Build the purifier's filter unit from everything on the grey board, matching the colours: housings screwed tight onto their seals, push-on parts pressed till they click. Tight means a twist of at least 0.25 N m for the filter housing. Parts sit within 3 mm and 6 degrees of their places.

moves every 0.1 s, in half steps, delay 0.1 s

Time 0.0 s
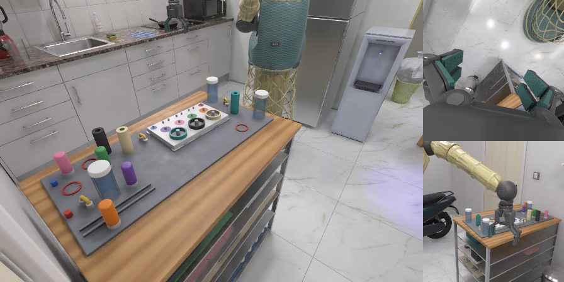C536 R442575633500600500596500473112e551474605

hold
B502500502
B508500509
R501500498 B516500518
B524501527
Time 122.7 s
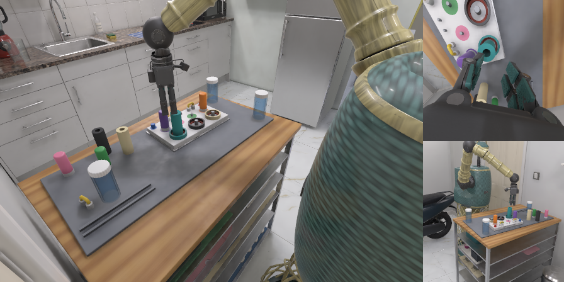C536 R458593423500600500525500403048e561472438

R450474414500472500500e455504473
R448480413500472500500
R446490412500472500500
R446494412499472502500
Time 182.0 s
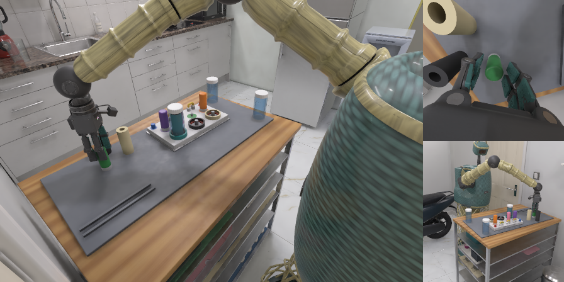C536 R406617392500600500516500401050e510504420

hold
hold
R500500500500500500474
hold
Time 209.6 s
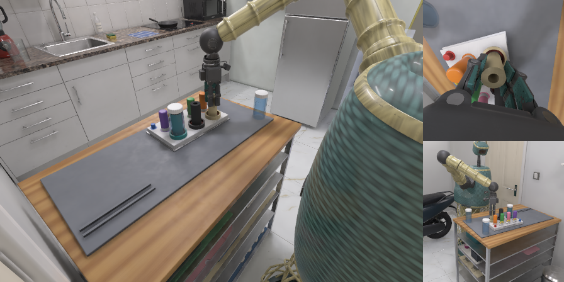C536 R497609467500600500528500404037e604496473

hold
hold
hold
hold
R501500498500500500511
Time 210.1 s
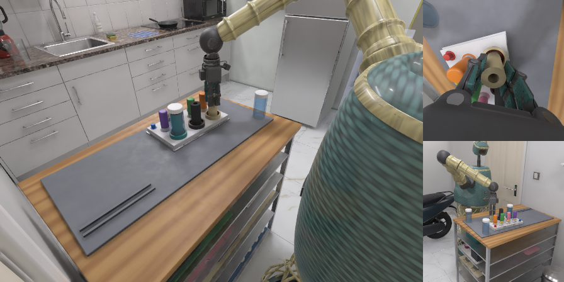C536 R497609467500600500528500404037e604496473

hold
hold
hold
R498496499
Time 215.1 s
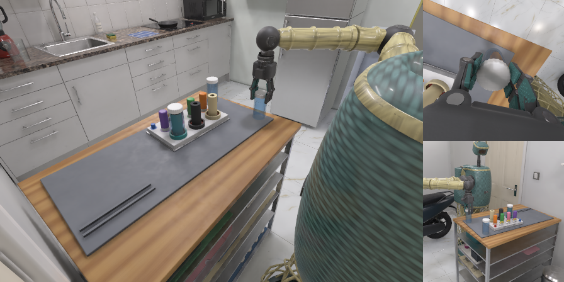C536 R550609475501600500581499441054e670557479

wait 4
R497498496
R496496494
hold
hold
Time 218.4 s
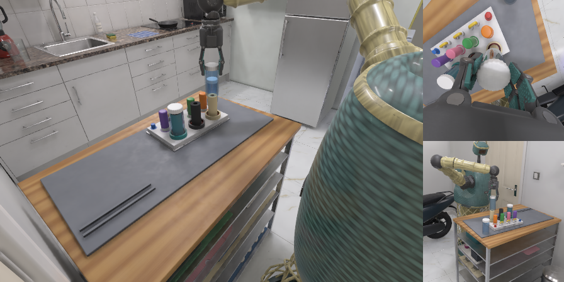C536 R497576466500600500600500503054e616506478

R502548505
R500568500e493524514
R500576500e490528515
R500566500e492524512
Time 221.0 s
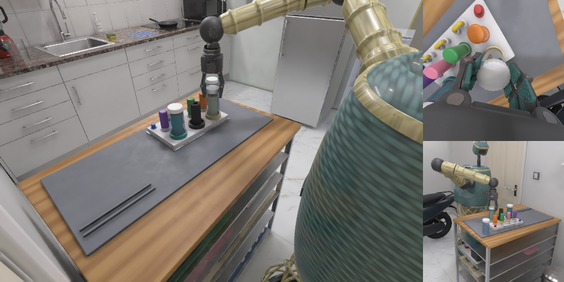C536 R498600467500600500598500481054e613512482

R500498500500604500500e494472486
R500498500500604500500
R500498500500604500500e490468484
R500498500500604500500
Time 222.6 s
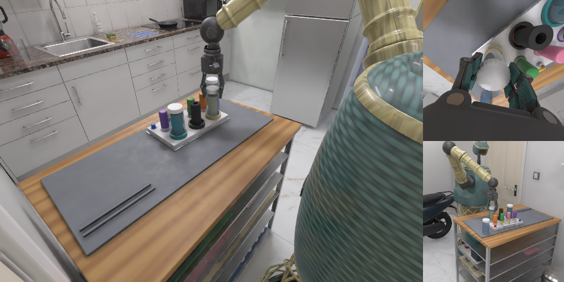C536 R498600467500600499402500520054e599477457

R500498500501604498500e454450436
R500498500501604498500
R500498500501598498500e447458433
R500498500501560498500
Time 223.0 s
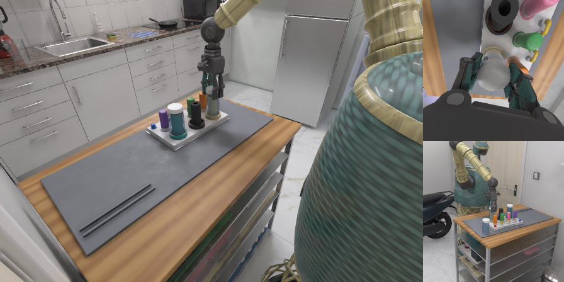C536 R498600467499600499445500583054e590467444

R500498500501520498500
R500498500501502498500
hold
hold
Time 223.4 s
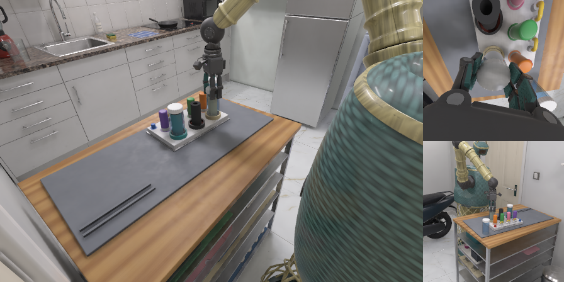C536 R498600467499600500460500592054e586464439

hold
R498498499501498498512
R499498497501496498500
R501498498500486500500
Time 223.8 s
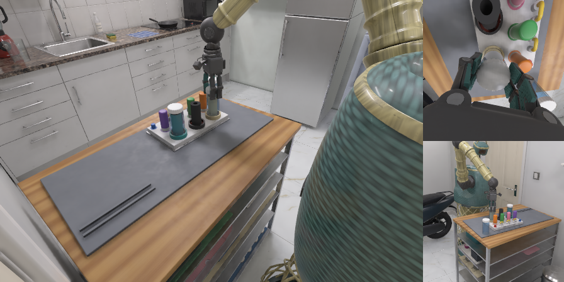C536 R498600467500600500460500591063e585464439

R501500498500450500500e528520537
R502500501500412500500e545538561
R501502503500396500500e550548568
R500502500501394498500e547552567
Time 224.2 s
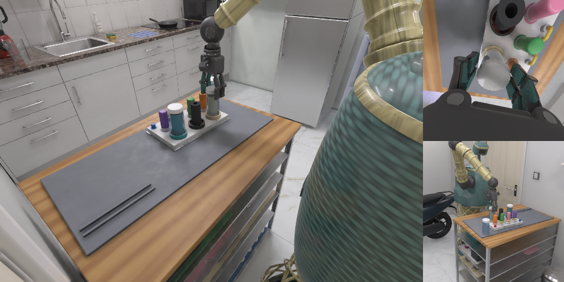C536 R498600467500600500423500564066e591468446

R499500497501394498500
R499498497500392500500e540554558
R500500500500394500500
R500502500500394500500e531554549
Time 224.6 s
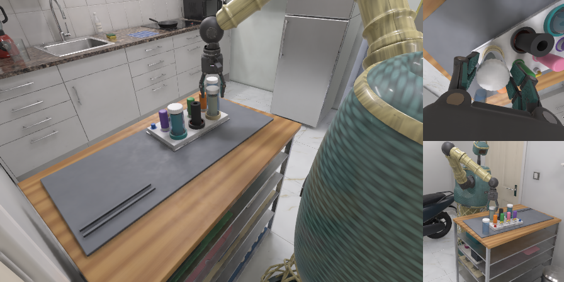C536 R498600467500600500401500488066e600479459

R499500497500394500500
R499500497500394500500e527552540
R501500498500392500500
R500500500500392500500e519550534
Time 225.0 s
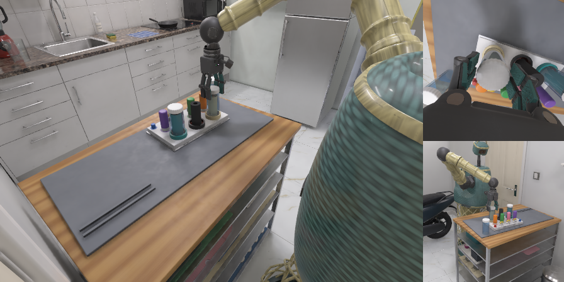C536 R498600467500600500440500420066e607490469

R498500499500394500500
R498500499500394500500e513542527
R501500498500394500500
R501500498500394500500e511538522
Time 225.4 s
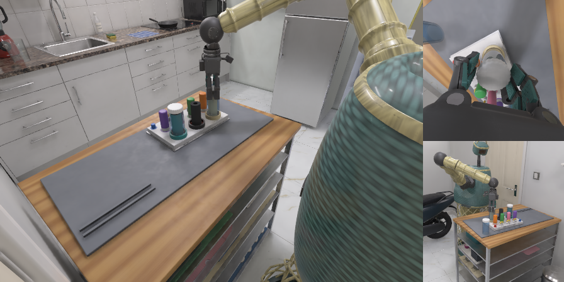C536 R498600467500600500517500401066e610500475

R499500497500392500500
R498500499500392500500e508534520
R498500499502394501500
R500500500502394501500e506530514
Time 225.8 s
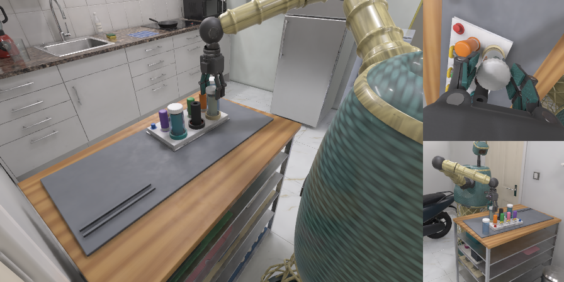C536 R498600467500600500583500444066e612508480

R501498498500396500500
R501500498501398498500e505526512
R499500497500398500500
R498500499500398500500e505526512
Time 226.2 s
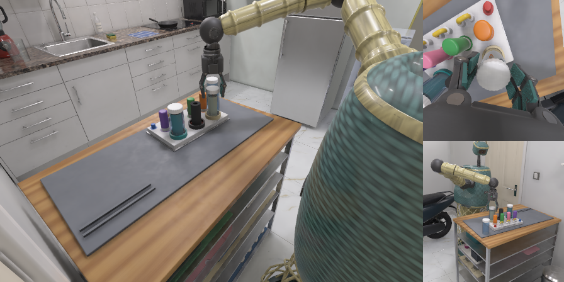C536 R498600467500600500598500520066e614514483

R500500500500398500500
R500500500500398500481e504522509
R501498498500434500500
R501498498500478500500
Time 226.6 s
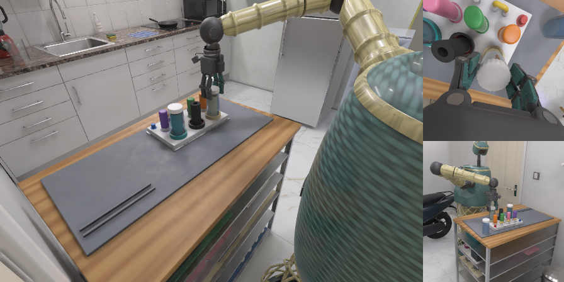C536 R498600467500600500559500581056e614519485

R499498497500530500500
R499498497500574500500e496486494
R499500497500598500492
R501500498500604500500e497480492
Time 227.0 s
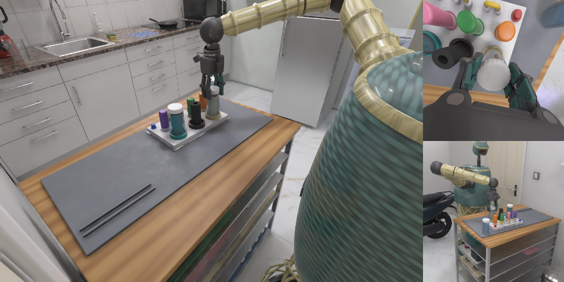C536 R498600467500600500575500566054e614518484

R501500498500602500500
R501500498500602500500e496478491
R501500498500602500500
R499500497500602500500e495476488
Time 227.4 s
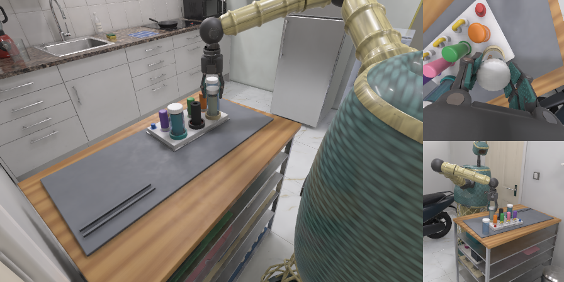C536 R498601467500600500599500485054e613513482

R499500497500604500500
R501500498500606500500e494472486
R501500498500606500500
R501500498500606500500e491468482
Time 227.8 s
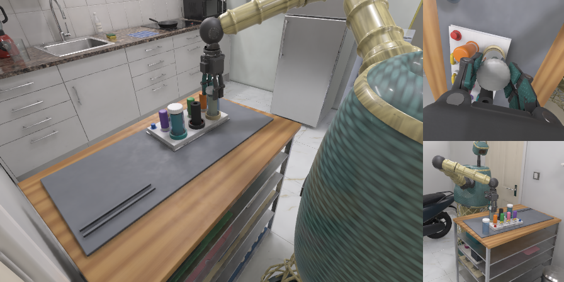C536 R498601467500600500558500419054e612507479

R499500497500606500500
R499500497500608500500e489464478
R499500497500606500500
R501498498500606500500e485460472
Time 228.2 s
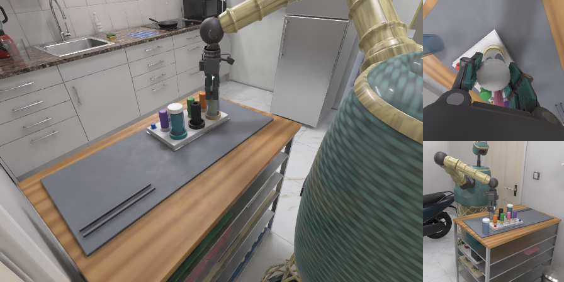C536 R498601467500600500481500402054e610499475

R501498498500606500500
R499498497500606500500e481454468
R499498497500608500500
R499498497500606500500e473452460
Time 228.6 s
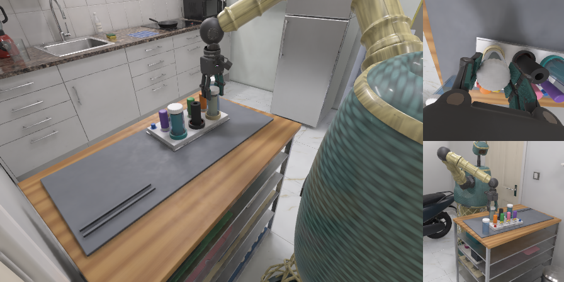C536 R498601467500600500416500446054e606490468

R499498497500606500500
R501498498499608502500e469448451
R499498497500606500500
R499498497500606500500e460448442
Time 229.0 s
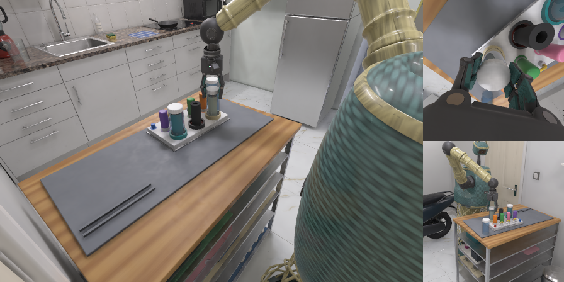C536 R498601467500600500401500513054e599479458

R499498497500606500500e458452438
R499498497500606500500e451452433
R499498497501590498500e454460441
R498498499501548498500
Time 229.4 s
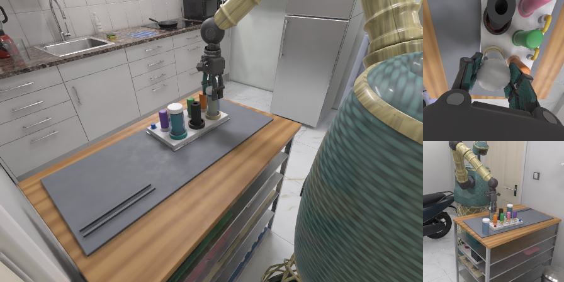C536 R498601467499600499448500586054e590468445

R500498500501514498500
hold
hold
R498498499501496498512
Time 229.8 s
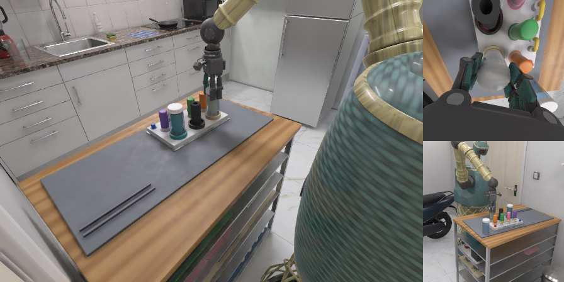C536 R498601467499600500460500592054e587465441

R499498497501486498500
R501500498501448498500e524520532
R500500500500412500500
R501500503500396500500e550548566
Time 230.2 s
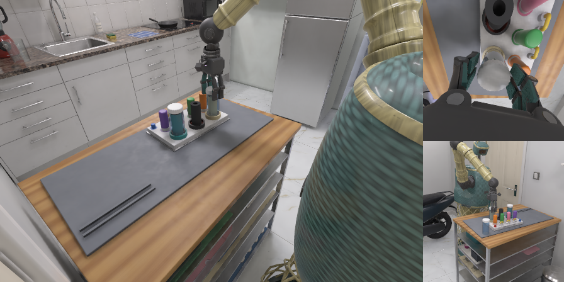C536 R498601466500600500437500578066e589467444

R500500500500394500500
R499500497500392500500e544556563
R499500497500394500500
R500500500500394500500e536556552
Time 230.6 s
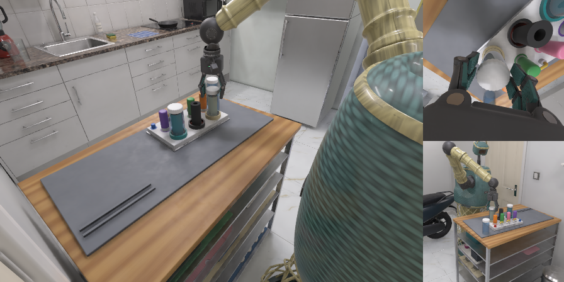C536 R498601467500600500400500508066e599478458

R500500500500394500500
R500502500500392500500e527552543
R499500497500392500500e524552541
R499500497500394500500
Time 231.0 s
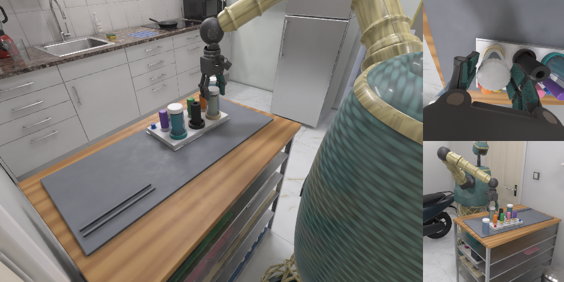C536 R498601467500600500426500433066e606490468

R500500500500394500500e517544529
R500500500500392500500
R499500497500394500500e513542527
R499500497500394500500
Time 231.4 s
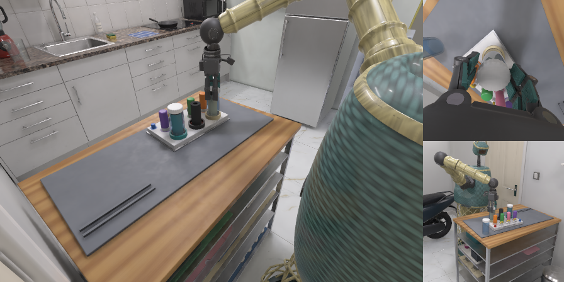C536 R498601467500600499487500401066e610499475

R500500500500392500500e510536521
R498498499500392500500
R501500498500394500500e509534518
R499500497502396501500
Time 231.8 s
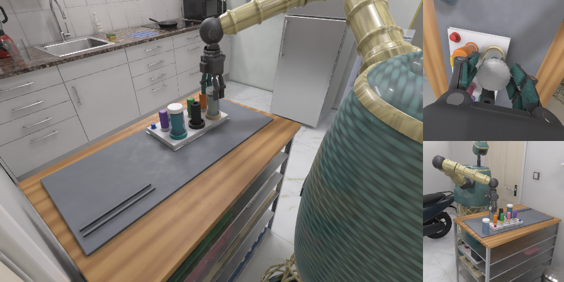C536 R498601467500600500563499422066e612507479

R500502500500398500500e506530514
R498498499500398500500
R499500497500400500500e505528512
R501500498500398500500
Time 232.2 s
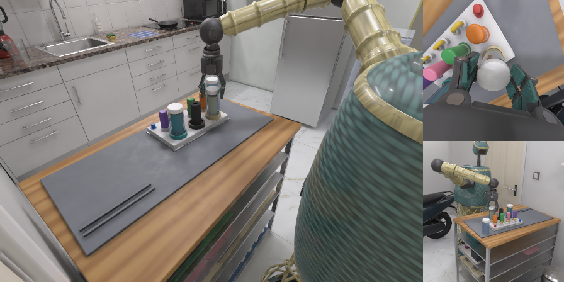C536 R498601467500600500600500499066e613513482

R501500498500398500500
R498498499500398500500e504522511
R498500499500398500481
R500500500500428500500
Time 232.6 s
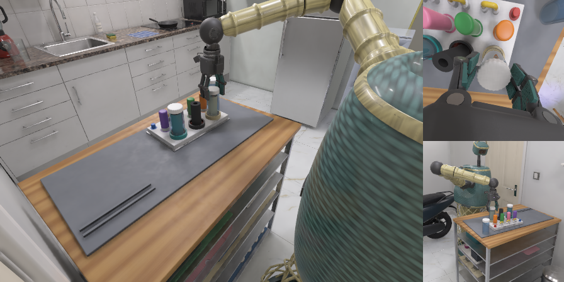C536 R498601467500600500572500569066e614518484

hold
R501500498500524500500e501498498
R501500498500572500500
R501500498500596500500e496484494
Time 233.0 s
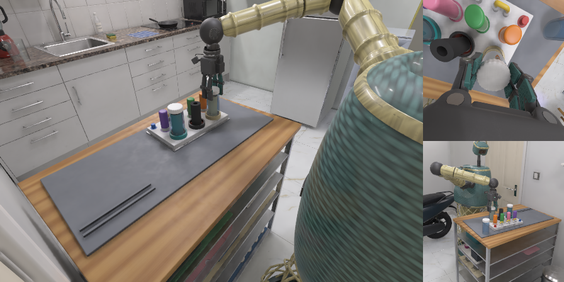C536 R498601467500600500567500574055e614519485

R501500498500604500490
R501500498500602500500e496480491
R499500497500602500500
R499500497500600500500e496478489
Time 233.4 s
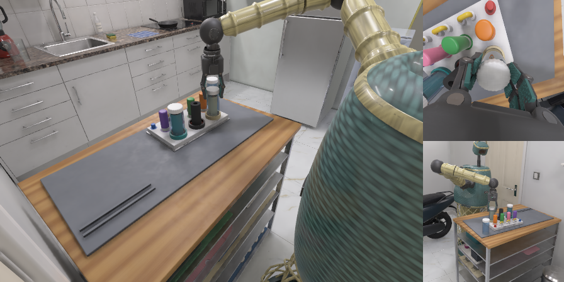C536 R498601467500600500600500505055e614515483

R499500497500602500500
R499500497500604500500e495474488
R499500497500604500500
R499500497500604500500e492470485
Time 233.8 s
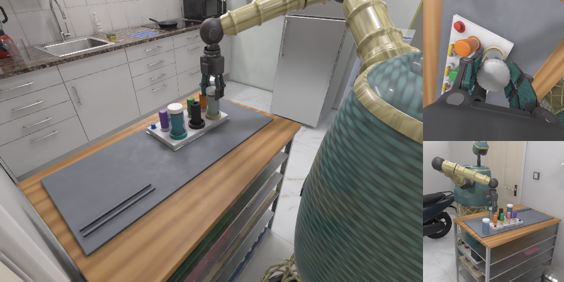C536 R498601467500600500575500434054e613510481

R499500497500608500500
R499500497500608500500e489466481
R499500497500608500500
R498500499500608500500e485462477
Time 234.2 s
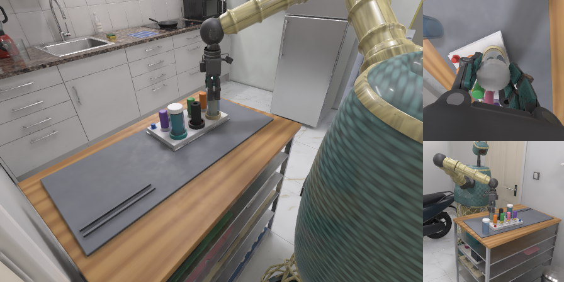C536 R498601467500600500504500400054e611503477

R498500499498608499500
R498500499498606499500e482460473
R498500499500606500500e481460470
R498500499500606500500
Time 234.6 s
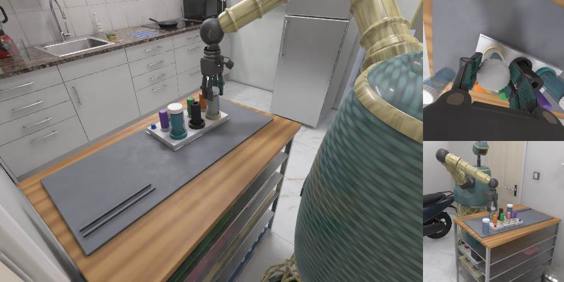C536 R498601467500600500430500428055e607494471

R498500499500608500500e475450460
R498500499500606500500
R498498499500606500500e470448453
R498498499500608500500
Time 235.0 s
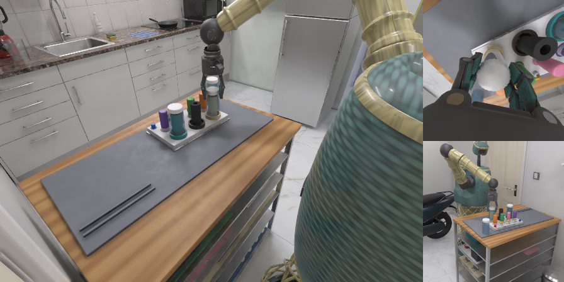C536 R498602467500600499400500501055e602483463

R500498500500608500500e461448444
R500498500501606498500e458450441
R500498500501606498500e450450434
R498498499501594498500
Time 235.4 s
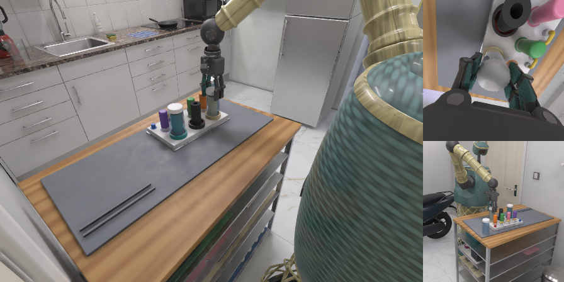C536 R498602467499600499432500573055e594472451

R500498500501552498500e470474462
R500498500501516498500
hold
hold
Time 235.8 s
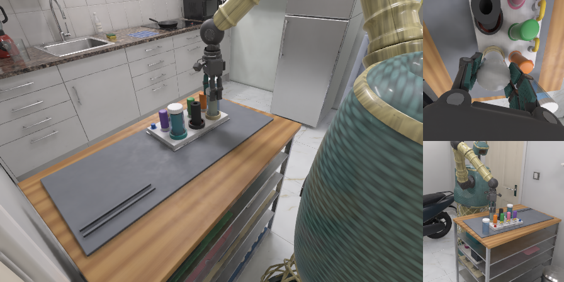C536 R498602467499600500461500592054e588466443

R499498497
R499498497500498500511
R499498497500496500500
R499498497501486498500
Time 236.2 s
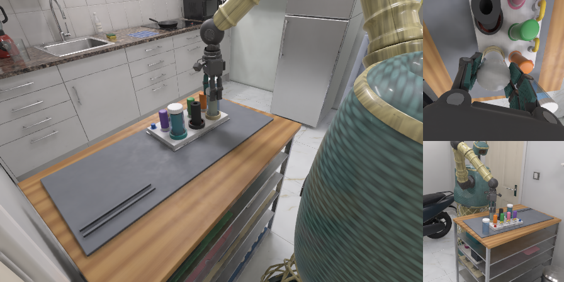C536 R498602467499600500460500592061e587466443

R500500500501450498500e525524535
R500502500500412500500
R502502501500394500500e551550567
R500500500500392500500
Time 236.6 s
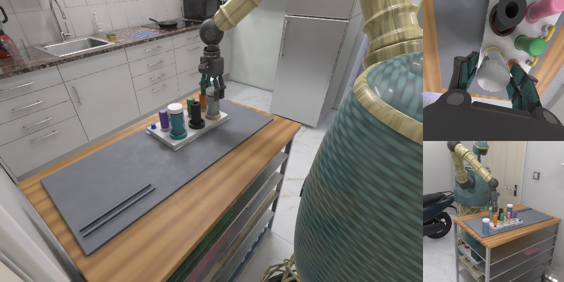C536 R498602467500600500423500564066e592471449

R499498497500394500500e542554559
R499500497500394500500
R500500500500394500500e533554550
R500500500500394500500
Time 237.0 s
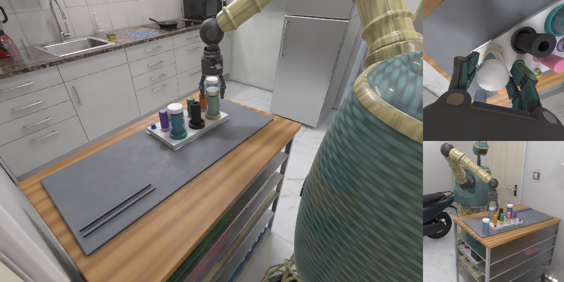C536 R498601467500600500401500488066e601482462

R500500500500394500500e527552540
R499500497500392500500e523552539
R498500499500394500500
R500500500500394500500e515544528
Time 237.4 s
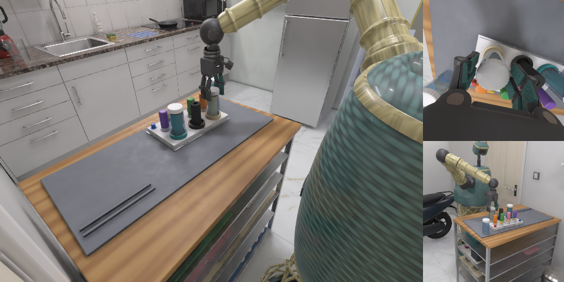C536 R498601467500600500440500420066e607494471

R499500497500394500500e515546528
R501500498500394500500
R500500500500394500500e510536521
R498500499500392500500
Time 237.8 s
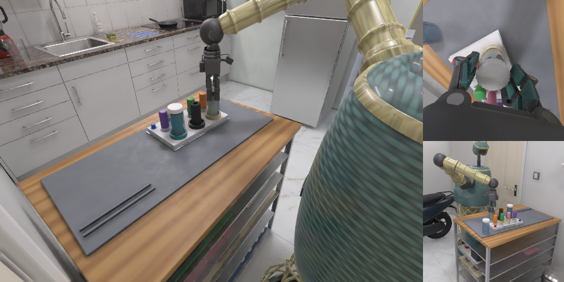C536 R498601467500600500517499401066e611502477

R499500497500394500500e509534518
R501500498502392501500
R501500498502394501500e508530515
R498498499500396500500
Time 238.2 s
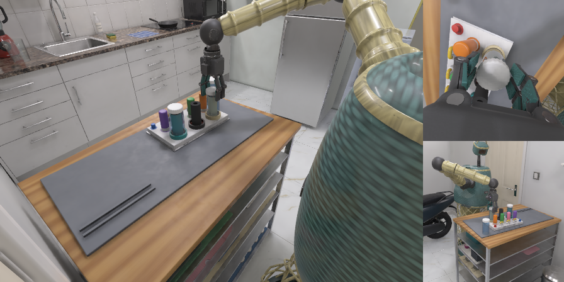C536 R498602467500600500583500444066e612510481

R498500499501400498500e503526513
R501500498500400500500
R501500498500398500500
R500500500500398500500e504524511
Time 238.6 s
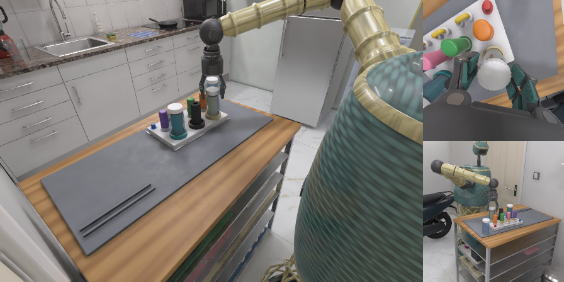C536 R498602467500600500598500518066e614515483

R498500499500398500500
R498500499500398500481e504524509
R501498498500428500500
R501500498500472500500
